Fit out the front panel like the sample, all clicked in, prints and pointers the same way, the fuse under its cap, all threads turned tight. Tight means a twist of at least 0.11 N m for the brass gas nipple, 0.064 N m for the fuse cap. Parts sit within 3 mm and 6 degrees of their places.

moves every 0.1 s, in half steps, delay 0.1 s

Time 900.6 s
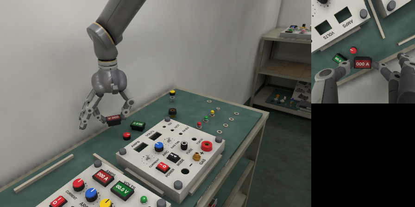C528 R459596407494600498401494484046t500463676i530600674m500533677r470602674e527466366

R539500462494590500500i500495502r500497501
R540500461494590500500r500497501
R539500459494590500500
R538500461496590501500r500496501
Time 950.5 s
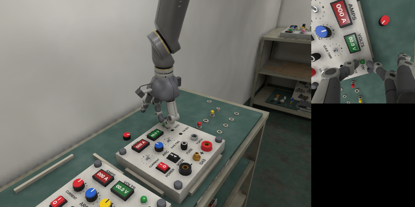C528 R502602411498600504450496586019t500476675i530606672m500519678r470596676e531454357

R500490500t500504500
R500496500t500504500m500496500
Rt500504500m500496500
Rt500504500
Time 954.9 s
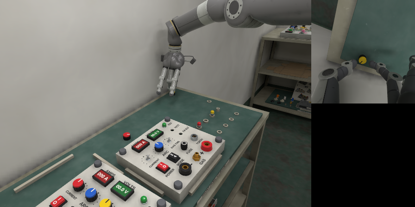C528 R516608496494600497465495406033t500470676i530624657m500527678r470625657e564514413

R500500500500500500500
hold
hold
R499512498
R497524500
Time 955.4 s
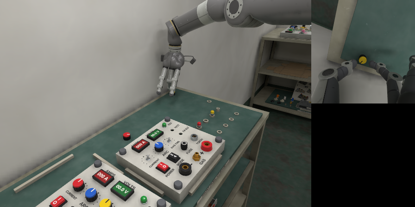C528 R516608496494600497465495406033t500470676i530624657m500527678r470625657e564514413

R499528498t500503499i500499501m500496499r500498502
R500522500t500503500i500501500m500497500r500500501
R500512500t500504500m500496500
Rt500504501m500497501
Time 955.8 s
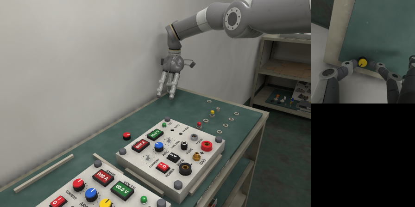C528 R515613496494600497465495406029t500472675i530625657m500525677r470624657e563523412

Rt500504501m500496501
Rt500504500m500496500r500501499
Rt500501499m500498499
Rt500504498i500499500m500493497r500499500
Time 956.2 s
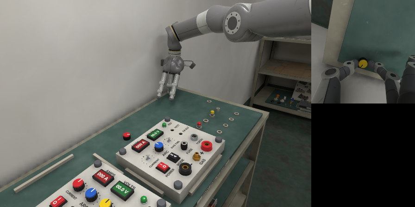C528 R515614496494600497465495406023t500475676i530623658m500522679r470623658e563524412

Rt500507497i500496504m500488495r500496503
Rt500508497i500492506m500487495r500493506
R500494500i500492506m500488496r500493505
R501484502t500508498i500492506r500495504e502472506
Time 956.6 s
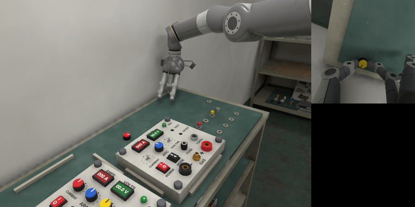C528 R515614496494600497465495406021t500476675i530617663m500521677r470615665e563524412

R499472498i500492505r500496503e501434510
R499464490500498500500i500493505r500494504
R497462481i500494504r500497502
R498460478i500495503
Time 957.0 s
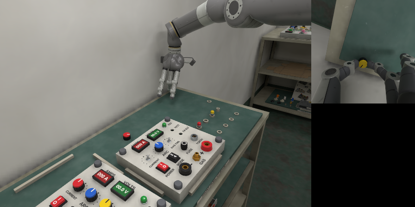C528 R515609495494600497466495406021t500476675i530608670m500521677r470609669e563512413

R497460469500498500500i500499500r500499501
R497462453500496500500i500499500r500498501
R494462440500496500500i500498501r500499501
R493464433497496500500i500496502
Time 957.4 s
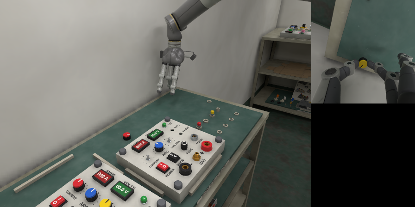C528 R515599487493600498468496405021t500477676i530604672m500521677r470606671e565485411

R492474416497494500500i500496502r500499501
R490484398499494498500i500497501r500500499
R489490384499492498500i500497501r500501499
R488496377499492498500i500497501
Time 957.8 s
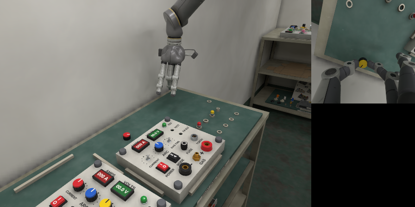C528 R513594467493600497472496404021t500477676i530599675m500521677r470604673e565465403

R490500376497492500500i500496502
R488500374497492500500
R490500376499492498500
R488500374499490498500
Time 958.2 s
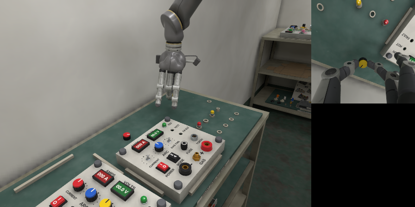C528 R510594443493600497477495403021t500477676i530595676m500521677r470603673e564455396

R487502375497492500500
R488504377497492500500
R488508377500492500500
R488512377500492500500
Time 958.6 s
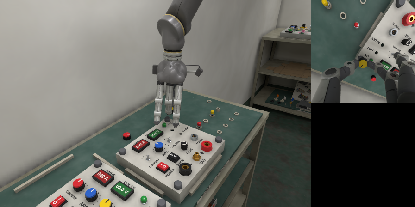C528 R508595415494600496483495402021t500477676i530595677m500521677r470603673e560446385

R489514394499492498500
R493514420497494500500
R497512450497496500500
R499508477
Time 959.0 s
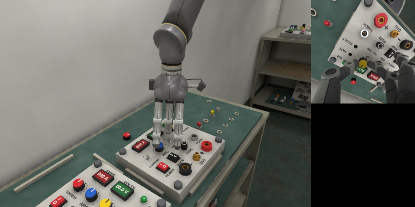C528 R506597392494600496489495401021t500477676i530595677m500521677r470603673e554442376

R499504493
hold
R500500500
hold
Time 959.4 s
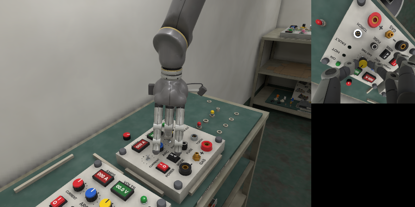C528 R505599389494600495489495401021t500477676i530595677m500521677r470603673e553443375

hold
R500502500500502500500
R500506500500504500500
R500512500
R500514500
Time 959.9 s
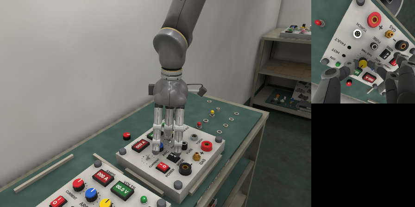C528 R505600389494600495488495401021t500477676i530595677m500521677r470603673e552444376

R500508500
R500502500
hold
hold
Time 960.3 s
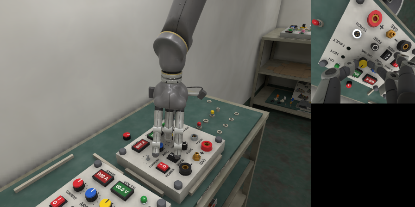C528 R505601389494600495488495401021t500477676i530595677m500521677r470603673e552444376

R500506500
R500510500t500506498m500491498r500504498
R500508500t500502499m500497499r500501499
R500506500t500499500m500501500r500499500
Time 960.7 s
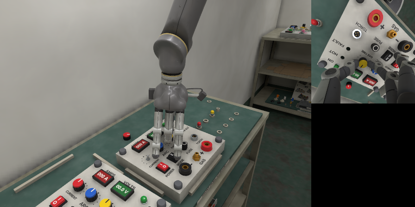C528 R505603389494600495488494401021t500477676i530595677m500521678r470604673e551445376

Rt500498500m500502500r500499501
Rt500497500m500503500
Rt500497500
Ri500504498r500502499
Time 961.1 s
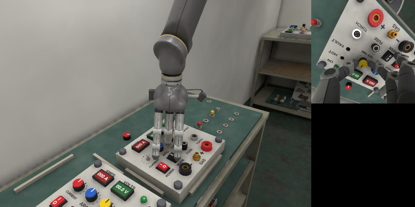C528 R505603389494600495488495401027t500474676i530595677m500524678r470604673e551446377

Rt500498500i500516491m500501500r500511493
Ri500519489m500501500r500514490
R500496500i500518488m500501500r500509493
R500480500503500495500i500515489m500501500r500512490
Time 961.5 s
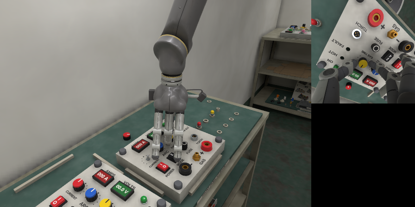C528 R505603389494600495488495401030t500472676i530610668m500525678r470613667e551446377

R500468500504500489500t500504500i500512491m500496500r500511491e489480462
R497474497t500505500m500495500r500511491e491486474
Re497494490
R501498502t500505500m500495500
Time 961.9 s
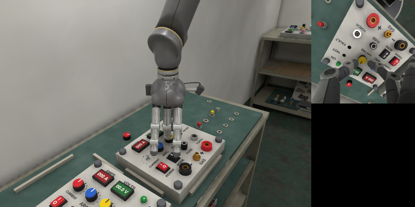C528 R505598388499600497488497401023t500476676i530625657m500522678r470624658e550442371

R500496500t500505500m500495500
Rm500495500
Rt500505500m500495500
Rt500504500m500495500
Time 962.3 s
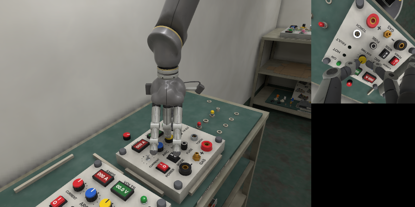C528 R505597388499600497488497401012t500480676i530625657m500516678r470625657e550442371

Rt500504500m500495500
R500502500t500504500m500495500
R500504500t500504500m500495500
Rt500504500m500495500
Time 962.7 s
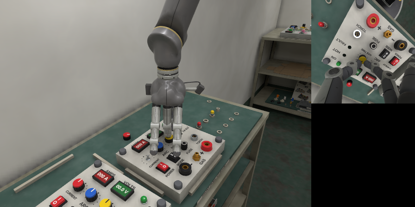C528 R505598388499600497488497401003t500485676i530625657m500511678r470625657e550442371

R500504500t500504500
R500510500t500504500
R500514500t500501500m500497499
R501518502t500503499i500498502m500494498r500498502
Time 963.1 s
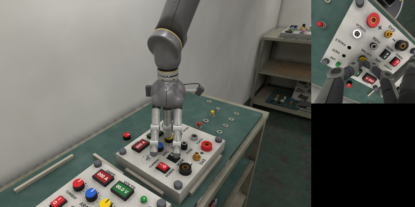C528 R505599388499600497488497401000t500487676i530625657m500508678r470625657e549443372

R501526502t500506497i500495504m500490496r500496504
R501528502t500509496i500492507m500486494r500492507
R501532502i500492506r500491507
R500532500499500498500i500492506r500492506
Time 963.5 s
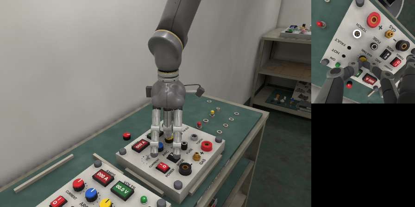C528 R505600389499600497487497401000t500488675i530619662m500507676r470619662e548444372

Ri500492506r500492506
Ri500492505r500492505
Ri500492505r500492505
R502528499
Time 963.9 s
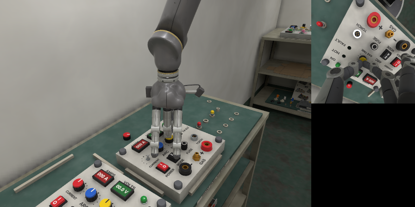C528 R505600389499600497487497401000t500488675i530607670m500507676r470607671e548444372

R502508499i500493504r500494503
R503490500499502498500
R511482509499510498500t500504498i500502499m500494498r500502498
R521480522498522501500t500495500i500514491m500507500r500515490
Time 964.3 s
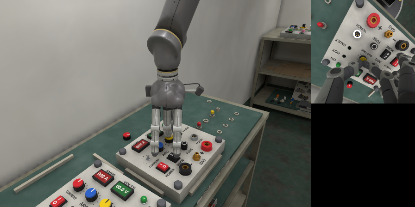C528 R506598389500600497484497401000t500487675i530602673m500506677r470602673e550442371

R542490543498542501500t500489500i500516489m500515501r500519487
R558498563500560500500t500489500i500514490m500515501r500518487
R569500576500572500500i500512490
R574500579500578500500
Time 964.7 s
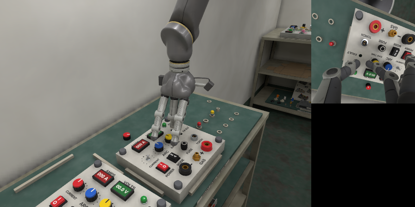C528 R515597400498600497451496413018t500478675i530619662m500519678r470623659e554441374

R575504580498580501500
R575508580498580501500e524506529
R575516580500580500500e517514530
R575520580500578500500e518520534
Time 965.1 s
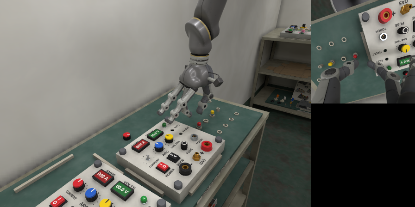C528 R532598418496600498410495458023t500476675i530624657m500522678r470625657e561441381

R575522580500578500500e518524537
R573524577500576500500
R560524565503564500500
R547522550503550500500
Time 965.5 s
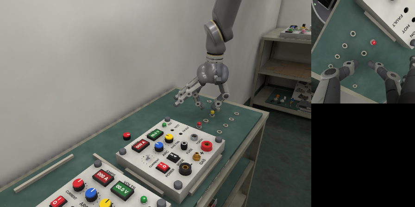C528 R548603435495600500401495516023t500476675i530625657m500522678r470625657e565446389

R527516529502528499500
R512510511500512500500
hold
R500500500
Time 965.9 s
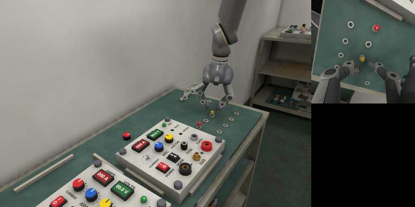C528 R553606441495600502406495535023t500476675i530625657m500522678r470625657e567450394

hold
hold
R500516500
R502530499500502500500
R500532500t500502500i500498502m500495499r500499501
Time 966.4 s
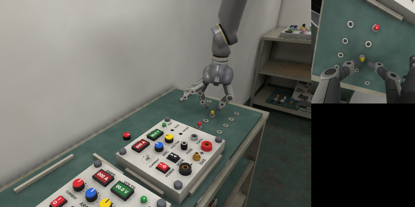C528 R553608441495600502406495535023t500476675i530625657m500522678r470625657e567452395

R499524498i500500501m500497500r500499500
R499512498500498500500t500504500m500496500
Rt500504501m500496501r500501499
Rt500504500m500496500
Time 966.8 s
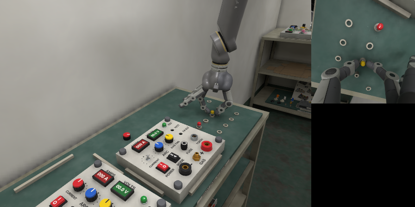C528 R553612441495600502406495535018t500478675i530625657m500519678r470621660e566455397

Rt500504500m500495500
Rt500502500i500502498m500498500
Rt500502499i500501499m500495498r500502498
R500498500t500505498i500498501m500491496r500498501
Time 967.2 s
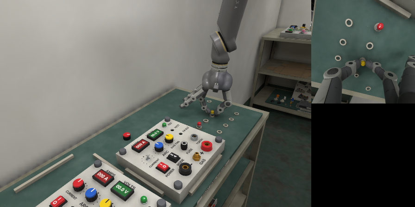C528 R553612441495600502406495534012t500481676i530622659m500516679r470623659e566455397

R500490500t500507497i500494505m500488495r500494505
R499476498500502500500i500492506r500492506
R488456489500510500500t500508497i500494505r500494505
R474444478500522500500i500496503r500496503
